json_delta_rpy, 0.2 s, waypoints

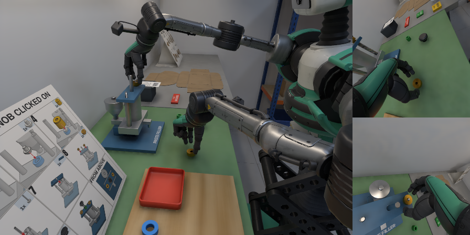R 650 13 205, 0 0 -100, 77 -64 0, 42, tips 15 18 124, 24 75 126, 6 75 125, -10 40 66, -21 39 59. L 425 130 40, -1 -1 -100, -52 85 0, 42, tips 15 -19 124, 24 -75 125, 7 -75 125, -10 -40 65, -21 -39 59. Base. Camera 358 685 422, 19 -87 -46, -98 -22 2

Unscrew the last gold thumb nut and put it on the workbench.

{"right": {"position": {"x": 0.8, "y": -1.5, "z": -11.6}, "rotation": {"roll": 0.1, "pitch": 0.0, "yaw": 0.1}, "thumb": {"thumb_x": 0.1, "thumb_y": -0.1, "thumb_z": 0.0}, "index": {"index_x": 0.0, "index_y": 0.2, "index_z": 0.0}, "middle": {"middle_x": -0.1, "middle_y": -0.5, "middle_z": 0.0}, "ring": {"ring_x": -0.1, "ring_y": 0.1, "ring_z": -0.7}, "little": {"little_x": 0.2, "little_y": 0.0, "little_z": -0.1}}, "left": {"position": {"x": 0.3, "y": -0.1, "z": 0.3}, "thumb": {"thumb_x": 0.0, "thumb_y": -0.1, "thumb_z": 0.0}, "index": {"index_x": 0.0, "index_y": -0.1, "index_z": 0.0}, "middle": {"middle_x": 0.0, "middle_y": -0.1, "middle_z": 0.0}, "ring": {"ring_x": 0.0, "ring_y": 0.1, "ring_z": -0.6}, "little": {"little_x": 0.2, "little_y": 0.0, "little_z": 0.0}}, "base": {"forward": 0.0, "left": -0.1, "turn_left": 0.0}}
